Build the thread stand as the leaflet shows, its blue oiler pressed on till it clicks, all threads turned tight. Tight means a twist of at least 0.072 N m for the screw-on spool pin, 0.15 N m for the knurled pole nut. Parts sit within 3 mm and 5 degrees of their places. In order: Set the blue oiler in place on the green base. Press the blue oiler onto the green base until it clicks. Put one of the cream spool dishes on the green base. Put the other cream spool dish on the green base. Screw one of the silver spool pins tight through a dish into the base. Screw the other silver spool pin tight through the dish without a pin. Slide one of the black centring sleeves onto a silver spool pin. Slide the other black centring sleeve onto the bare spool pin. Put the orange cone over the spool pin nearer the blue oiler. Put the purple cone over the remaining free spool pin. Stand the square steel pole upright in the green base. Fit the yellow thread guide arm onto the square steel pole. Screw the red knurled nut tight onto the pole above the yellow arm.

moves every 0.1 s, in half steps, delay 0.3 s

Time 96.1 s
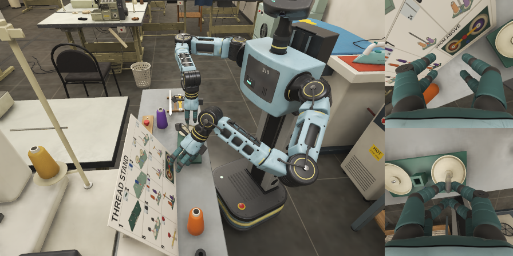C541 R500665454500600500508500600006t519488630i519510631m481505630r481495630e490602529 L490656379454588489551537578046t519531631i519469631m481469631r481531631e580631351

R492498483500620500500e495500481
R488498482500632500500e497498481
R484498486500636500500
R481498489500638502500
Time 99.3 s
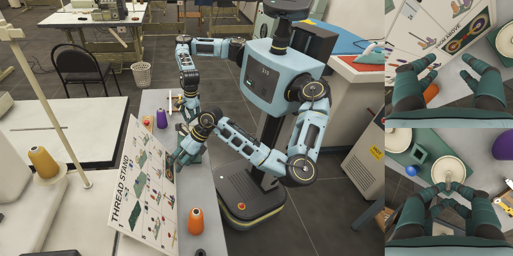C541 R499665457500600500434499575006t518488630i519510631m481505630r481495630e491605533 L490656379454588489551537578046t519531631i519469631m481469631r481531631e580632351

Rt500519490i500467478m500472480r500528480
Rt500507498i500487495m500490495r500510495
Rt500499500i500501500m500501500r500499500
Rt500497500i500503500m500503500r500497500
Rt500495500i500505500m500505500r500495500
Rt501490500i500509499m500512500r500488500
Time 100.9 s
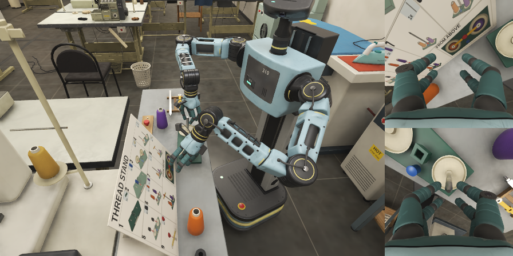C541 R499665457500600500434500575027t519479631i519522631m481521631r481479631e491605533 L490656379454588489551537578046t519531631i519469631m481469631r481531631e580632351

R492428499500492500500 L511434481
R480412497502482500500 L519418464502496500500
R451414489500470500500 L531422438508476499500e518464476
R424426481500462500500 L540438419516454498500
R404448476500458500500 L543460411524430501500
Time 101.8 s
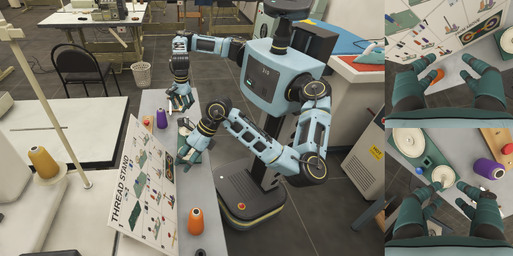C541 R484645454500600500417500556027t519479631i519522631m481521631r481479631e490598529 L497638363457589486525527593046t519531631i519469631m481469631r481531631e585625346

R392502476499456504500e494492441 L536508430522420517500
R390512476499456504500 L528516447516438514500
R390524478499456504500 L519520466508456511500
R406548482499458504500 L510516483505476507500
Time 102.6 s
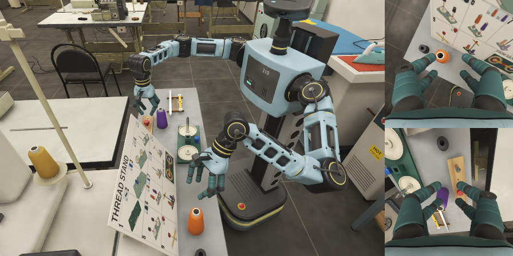C541 R446650445501600500400501504027t519479631i519522631m481521631r481479631e489599508 L507641342460588475446500584046t519531631i519469631m481469631r481531631e596628344

hold
hold
hold
R502500502
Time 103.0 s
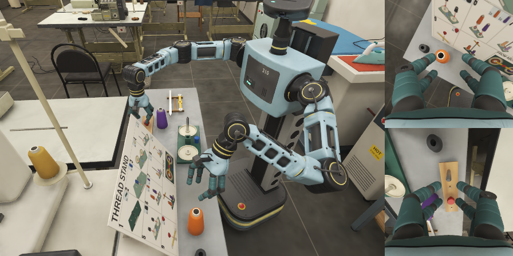C541 R443657444500600500400500498027t519479631i519522631m481521631r481479631e489603506 L507641343460588475446500584046t519531631i519469631m481469631r481531631e596628344

hold
hold
L501498504
L499498504
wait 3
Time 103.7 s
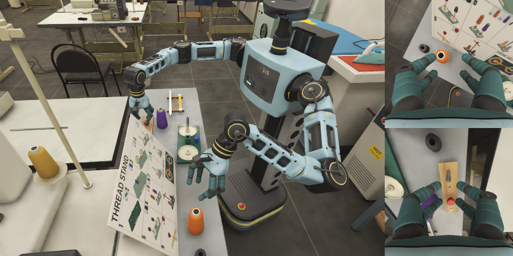C541 R443657444500600500400500498027t519479631i519522631m481521631r481479631e489603507 L507641343460588475446500584046t519531631i519469631m481469631r481531631e596628344

R504518503500498500500
R504538503
R504552503
R504550503
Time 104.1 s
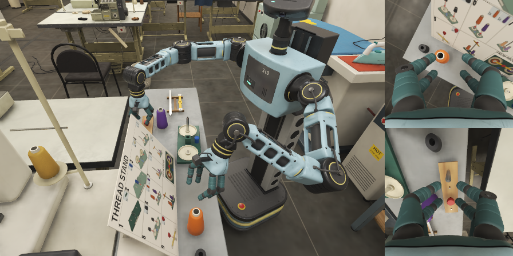C541 R443658444500600500400500498027t519479631i519522631m481521631r481479631e489603507 L506641343460588475446500584046t519531631i519469631m481469631r481531631e595628344

R502534502498500500500
hold
hold
Rt500505500i500495500m500495500r500505500
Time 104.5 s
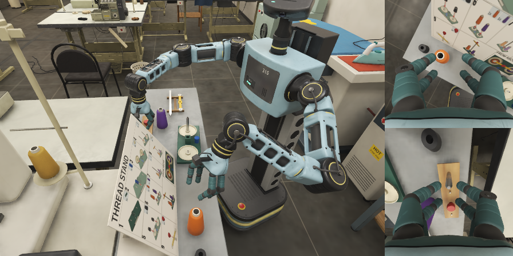C541 R444667445500600500400500498027t519479631i519522631m481521631r481479631e489607507 L506641343460588475446500584046t519531631i519469631m481469631r481531631e595628344

hold
Rt500506500i500495500
Rt500506500i500495500m500495500r500505500
Rt500506500i500495500m500495500r500505500
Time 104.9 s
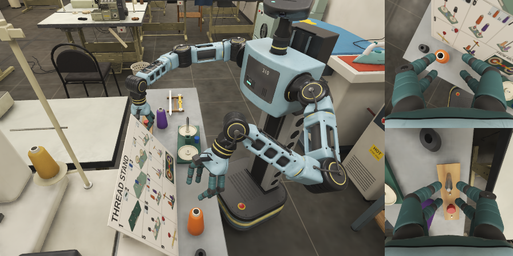C541 R444667445500600500400500498020t519482631i519519631m481518631r481482631e489607507 L506641343460588475446500584046t519531631i519469631m481469631r481531631e595628344

Rt500506500i500495500m500495500r500505500
Rt500501500i500499500m500495500r500505500
Rm500495500r500505500
Rm500495500r500505500
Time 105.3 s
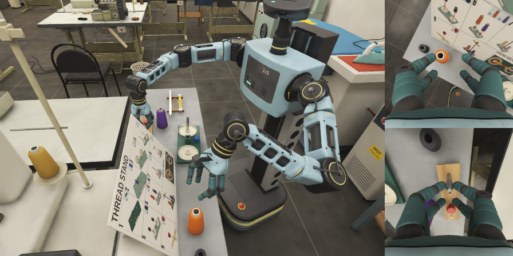C541 R444667445500600500400500498010t519488632i519515632m481513631r481487631e489607507 L506641343460588475446500584046t519531631i519469631m481469631r481531631e595628344

Rm500495500r500505500
Rm500495500r500505500
Rt500506498i500491497m500494497r500506497
Rt500511495i500484493m500488493r500512493
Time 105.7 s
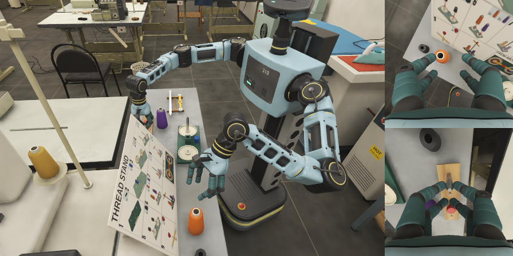C541 R444667445500600500400500498011t519488632i519515632m481508631r481492631e489607507 L506641343460588475446500584046t519531631i519469631m481469631r481531631e595628344

Rt500514493i500479490m500483489r500517489
hold
Rm500484491r500516491
Rt500512495
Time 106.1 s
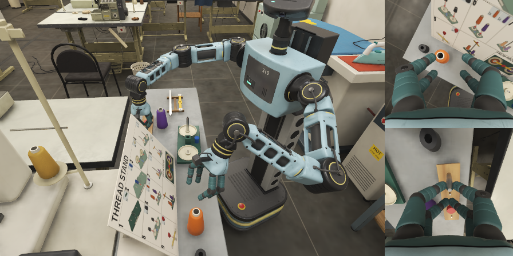C541 R444667445500600500400500498008t519490631i519513631m481505630r481494630e489607507 L506641343460588475446500584046t519531631i519469631m481469631r481531631e595628344

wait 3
R502480502500498500500
R504462503500492500500e500478500
R508448503500474500500
R514444502500454500500
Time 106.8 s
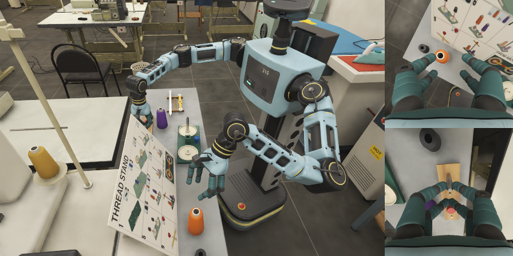C541 R444667445500600500400500497007t519490631i519513631m481505630r481495630e489607507 L506641343460588475446500584046t519531631i519469631m481469631r481531631e595628344

R524446503500438500500
R534452503500428500500
R544460502500424500500
R550468501500424500500
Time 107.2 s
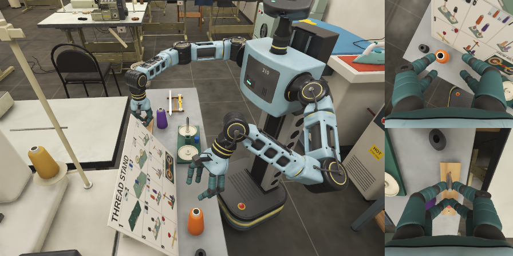C541 R445658445500600500402500479007t519490631i519513631m481505630r481495630e489603509 L506641343460588475446500584046t519531631i519469631m481469631r481531631e596628344

R553476499500424500500e499488518
R553482496500424500500e500488514
R553486494500424498500
R554490492500424498500
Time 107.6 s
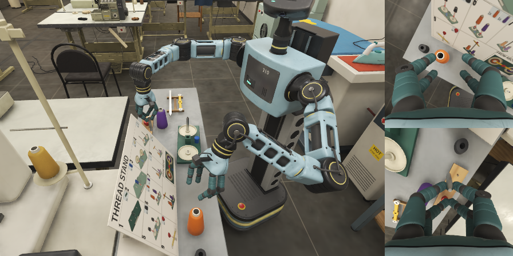C541 R452652445499600500421499438007t519490631i519513631m481505630r481495630e489600513 L506641343460588475446500584046t519531631i519469631m481469631r481531631e596628344

R552492491500424498500
R550494489500424498500
R548496487498424500500
R548498487498424500500e500498498
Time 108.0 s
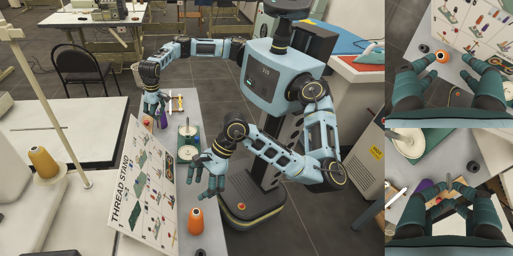C541 R461650443500600500458500409007t519490631i519513631m481505630r481495630e489599515 L506641343460588475446500584046t519531631i519469631m481469631r481531631e596628344

R547500484500424500500
R547500483500424498500
R547500481500424498500
R545500480498424498500
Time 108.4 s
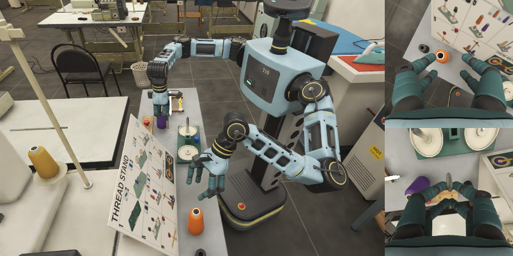C541 R470649441500600499503499400007t519490631i519513631m481505630r481495630e489599515 L506641343460588475446500584046t519531631i519469631m481469631r481531631e595628344

R546502478498424500500
R544502478500424500500e501496478
R544502476500424500500
R542502474500424500500
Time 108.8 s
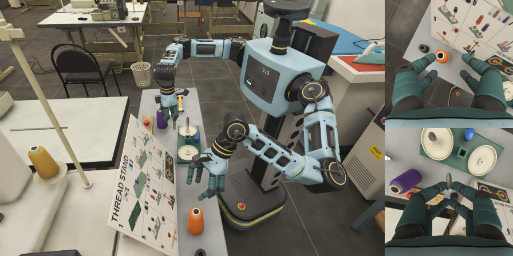C541 R478650437501600500548499412007t519490631i519513631m481505630r481495630e489600513 L506641343460588475446500584046t519531631i519469631m481469631r481531631e595628344

R540504471498424498500
R541504469498424498500
R539506467498424500500
R539506465500424500500
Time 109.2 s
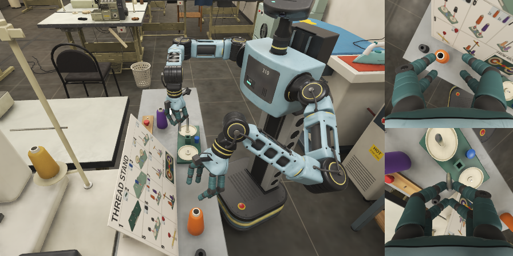C541 R486650431501600500586499448007t519490631i519513631m481505630r481495630e489600508 L506641343460588475446500584046t519531631i519469631m481469631r481531631e595628344

R538508461500424500500
R536508459500424500500e509502453
R533512456498424500500e509502451
R529514454498424500500e513504449
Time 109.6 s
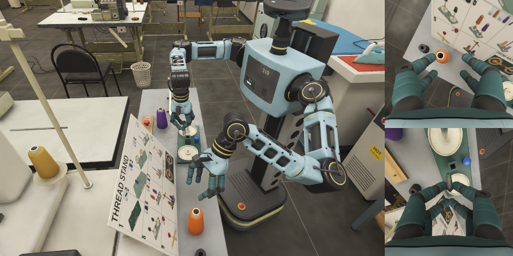C541 R492652426501600500599499487007t519490631i519513631m481505630r481495630e490601501 L506641343460588475446500584046t519531631i519469631m481469631r481531631e595628344

R523520455498428500500e515508450
R516524458498434500500e515508454
R510530471498454500500e510510469
R506532487498474502500e507516483 Le500496498
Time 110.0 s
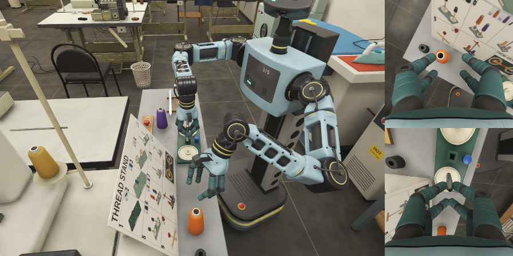C541 R497654417501600501594498533007t519490631i519513631m481505630r481495630e492602492 L507641343460588475446500584046t519531631i519469631m481469631r481531631e595628344

R502522498
R502510502
hold
R500500502500500500500
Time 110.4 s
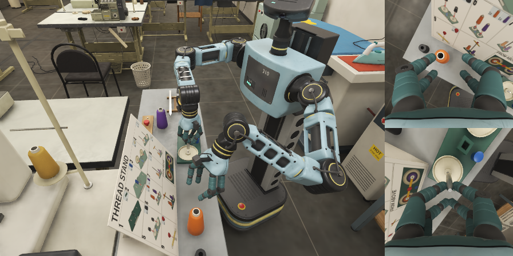C541 R499659412501600501583498556007t519490631i519513631m481505630r481495630e493604489 L506641343460588475446500584046t519531631i519469631m481469631r481531631e595627344

L502498502
hold
Ri500479490
R499502504502500498500
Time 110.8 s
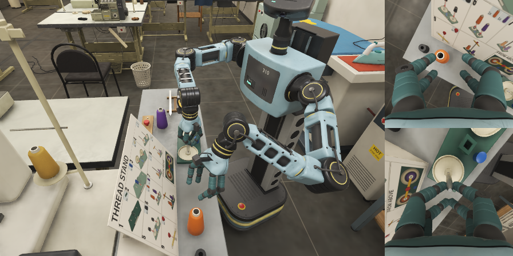C541 R499660412501600501582499557007t519490631i519513631m481505630r481495630e493605488 L506641343460588475446500584046t519531631i519469631m481469631r481531631e596627344

R497506504505500497500
R497508504
R497508504
R499508504
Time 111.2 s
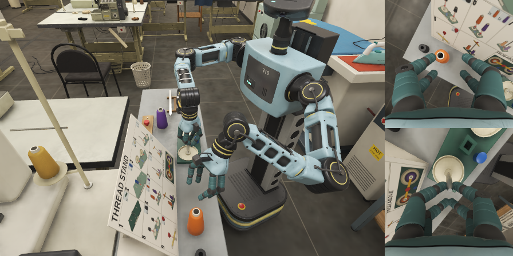C541 R499661412502600502582497557007t519490631i519513631m481505630r481495630e494605488 L507641343460588475446500584046t519531631i519469631m481469631r481531631e596627344

R501510504
R502510502
R502508502
R502498502
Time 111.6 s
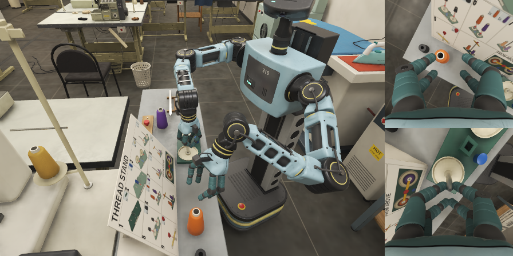C541 R498663413503600503582496557007t519490631i519513631m481505630r481495630e494606488 L507641343460588475446500584046t519531631i519469631m481469631r481531631e596627344

R499498504
hold
hold
hold
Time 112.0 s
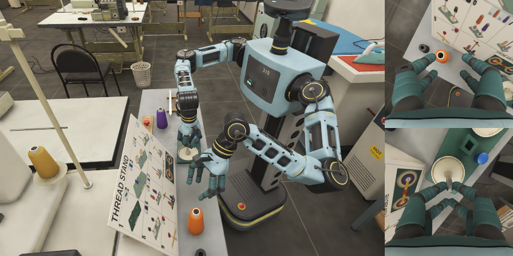C541 R498663412503600503582496557007t519490631i519513631m481505630r481495630e494606487 L507641343460588475446500584046t519531631i519469631m481469631r481531631e596627344

hold
R492498501500546500500
R484498500500594500500
R480498501500628500500
R477498505500638500500e496502512
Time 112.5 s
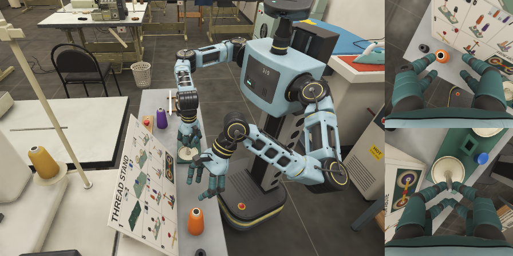C541 R498663412503600503586496552007t519490631i519513631m481505630r481495630e494606488 L507641343460588475446500584046t519531631i519469631m481469631r481531631e596627344

R478498509500640500500e494496511
R480498513500640500500
R483498518500640500500
R485498522500640500500
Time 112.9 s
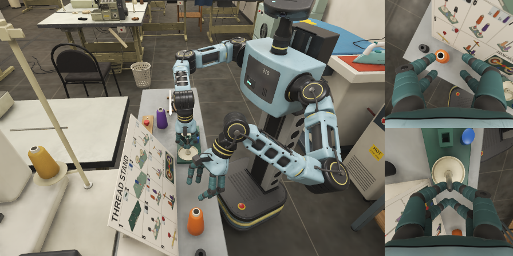C541 R494663412504600500597496475007t519490631i519513631m481505630r481495630e493607489 L507641343460588475446500584046t519531631i519469631m481469631r481531631e596627344

R490498525500640500500
R494498525502640500500e493498521
R500498526502640500500
R504498527500640500500
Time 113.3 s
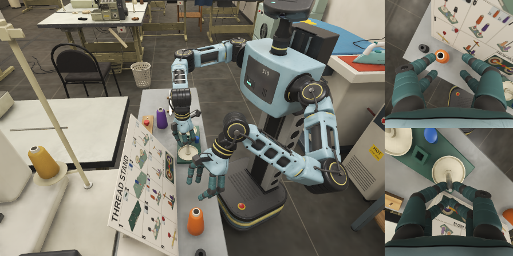C541 R492663415502600497546496411007t519490631i519513631m481505630r481495630e492608494 L507641343460588475446500584046t519531631i519469631m481469631r481531631e595627344

R508498525500640500500
R513498522500640498500e498506516
R518498519500640498500e499502508
R520498515500640500500e500500502
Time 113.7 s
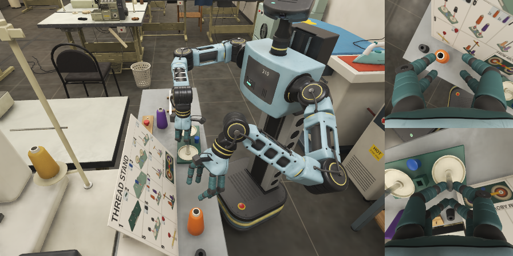C541 R492663419498600497454496411007t519490631i519513631m481505630r481495630e491608498 L506641343460588475446500584046t519531631i519469631m481469631r481531631e595628344

R521500511500638500500e501502494
R523498505500638500500
R522498501500638500500
R523500497500640500500
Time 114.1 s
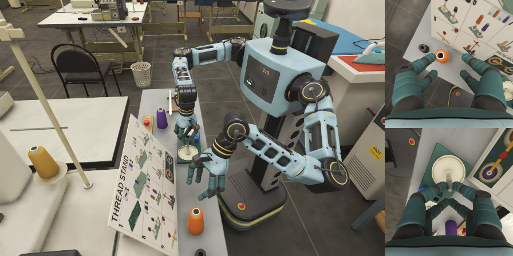C541 R495663421497600498406496466007t519490631i519513631m481505630r481495630e491608499 L507641343460588475446500584046t519531631i519469631m481469631r481531631e596627344

R519500493500640500500
R518500488500632500500e507504479
R511500494500592500500e507504483
R505498497500548500500e503500490
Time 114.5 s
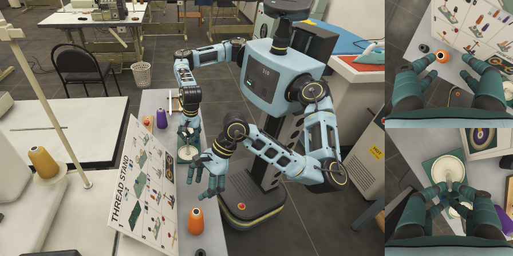C541 R499663420497600501412496548007t519490631i519513631m481505630r481495630e491610496 L507641343460588475446500584046t519531631i519469631m481469631r481531631e596627344

hold
hold
hold
Rt500509497i500484493m500488494r500512494
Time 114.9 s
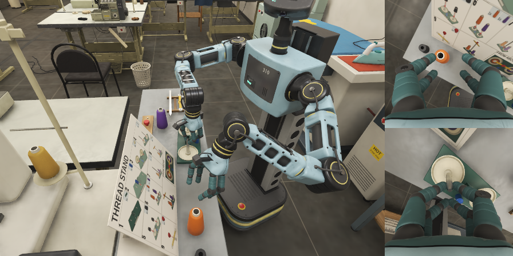C541 R500663419497600503438496579007t519490631i519513631m481505630r481495630e492610494 L507641343460588475446500584046t519531631i519469631m481469631r481531631e596627344

Rt500503499i500494498m500496498r500504498
Rt500499500i500501500m500501500r500499500
Rt500497500i500503500m500503500r500497500
Rt500495500i500505500m500505500r500495500
Rt500493499i500507499m500509500r500491500
R502500502t500495500i500503500m500509501r500491501
Rt500498500
R501500504498492500500i500499500
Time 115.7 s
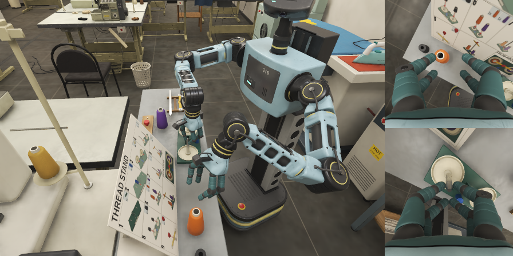C541 R500663419497600503438496579016t519485631i519517631m481509630r481491630e492610494 L507641343460588475446500584046t519531631i519469631m481469631r481531631e596627344

R495500509497454495500
R488498516495410493500i500499500m500501500r500499500
R482498516497378493500m500501500r500499500
R478498513498366498500e496492516
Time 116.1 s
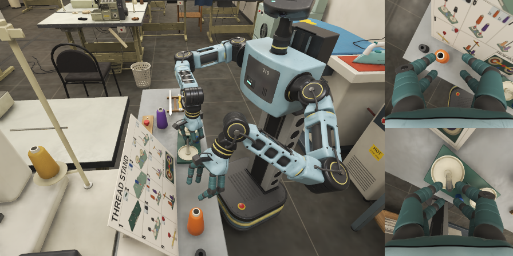C541 R500664419498600502432497574021t519482631i519519631m481517631r481483631e492611495 L507641343460588475446500584046t519531631i519469631m481469631r481531631e596627344

R479500505500362500500e497486504
R480498501500360500500
R480500497500360500500
R481498493500362500500
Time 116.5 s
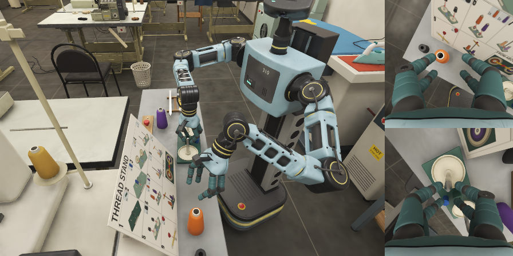C541 R497663421500600500401500516020t519482631i519518631m481518631r481482631e491610498 L506641343460588475446500584046t519531631i519469631m481469631r481531631e596627344

R483498490500362500500
R488498486498362500500e504492484
R492498483498362500500e505490480
R495500481498362500500e505488477
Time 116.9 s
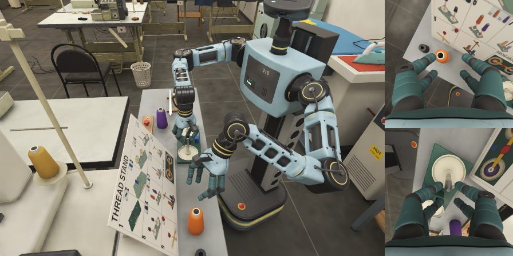C541 R493664420500600501422500437020t519482631i519518631m481518631r481482631e491609496 L507641343460588475446500584046t519531631i519469631m481469631r481531631e596627344

R499500480500362500500
R505498480500360502500
R510498483498360502500
R512498486498362500500
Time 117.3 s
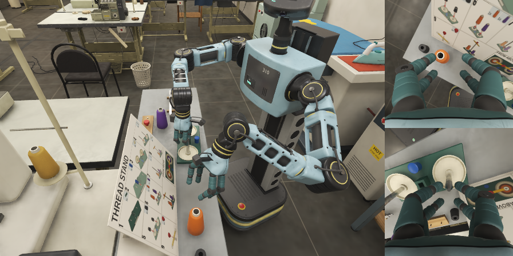C541 R491664417500600500495500400020t519482631i519518631m481518631r481482631e492607493 L507641343460588475446500584046t519531631i519469631m481469631r481531631e596627344

R516500488500362500500e506496485
R520498491500362500500e506496485
R521498495500362500500e504492488
R522498499498362500500e501494492
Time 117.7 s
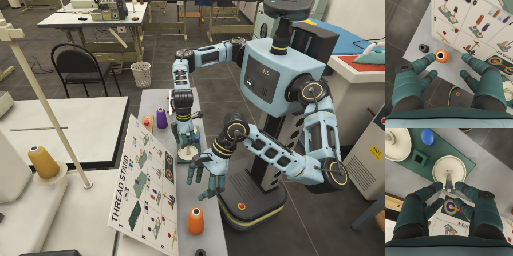C541 R493663413500600500572500430020t519482631i519518631m481518631r481482631e493607490 L507641343460588475446500584046t519531631i519469631m481469631r481531631e596627344

R524500503498362500500
R523498507498362500500
R520498513498362500500
R518498517500362500500t500505500i500495500m500495500r500504500e497496510
